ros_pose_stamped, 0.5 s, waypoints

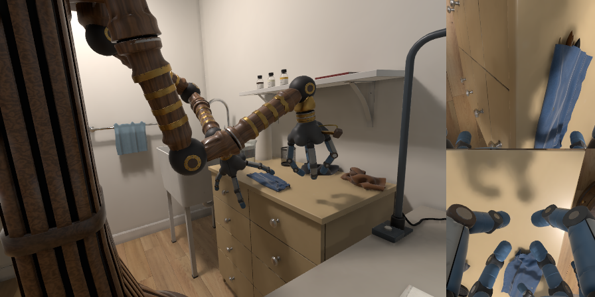R 635 -272 255, 17 0 -99, -69 71 -12, 48, tips 0 -34 178, 34 0 179, 0 34 178, -34 0 179. L 561 42 144, 55 14 -83, 53 70 47, 195, tips 0 137 159, 138 0 162, 0 -138 162, -138 0 162. Base. Camera 0 -781 494, 48 86 -18, 86 -50 -7
right_pose: {position: {x: 0.6355, y: -0.2722, z: 0.2546}, orientation: {x: -0.379, y: 0.921, z: -0.033, w: 0.079}}
right_gripper: {position: 0.0483}
right_thumb: {thumb_x: 0.0000, thumb_y: -0.0341, thumb_z: 0.1783}
right_index: {index_x: 0.0341, index_y: -0.0001, index_z: 0.1786}
right_middle: {middle_x: -0.0002, middle_y: 0.0339, middle_z: 0.1784}
right_ring: {ring_x: -0.0343, ring_y: 0.0004, ring_z: 0.1788}
left_pose: {position: {x: 0.5612, y: 0.0423, z: 0.1442}, orientation: {x: 0.346, y: 0.891, z: 0.172, w: 0.240}}
left_gripper: {position: 0.1954}
left_thumb: {thumb_x: 0.0000, thumb_y: 0.1371, thumb_z: 0.1588}
left_index: {index_x: 0.1381, index_y: 0.0000, index_z: 0.1617}
left_middle: {middle_x: 0.0002, middle_y: -0.1377, middle_z: 0.1618}
left_ring: {ring_x: -0.1379, ring_y: 0.0002, ring_z: 0.1618}
base: {forward: 0.0000, left: 0.0000, turn_left: 0.000}

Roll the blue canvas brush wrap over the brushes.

right_pose: {position: {x: 0.6354, y: -0.2722, z: 0.2547}, orientation: {x: -0.378, y: 0.922, z: -0.033, w: 0.080}}
right_gripper: {position: 0.0485}
right_index: {index_x: 0.0344, index_y: -0.0001, index_z: 0.1788}
right_middle: {middle_x: -0.0005, middle_y: 0.0348, middle_z: 0.1789}
right_ring: {ring_x: -0.0342, ring_y: 0.0005, ring_z: 0.1789}
left_pose: {position: {x: 0.5257, y: -0.0126, z: 0.1701}, orientation: {x: 0.380, y: 0.916, z: 0.101, w: 0.080}}
left_index: {index_x: 0.1380, index_y: 0.0000, index_z: 0.1611}
left_middle: {middle_x: 0.0003, middle_y: -0.1383, middle_z: 0.1613}
left_ring: {ring_x: -0.1381, ring_y: -0.0004, ring_z: 0.1618}
base: {forward: 0.0002, left: -0.0001, turn_left: 0.000}
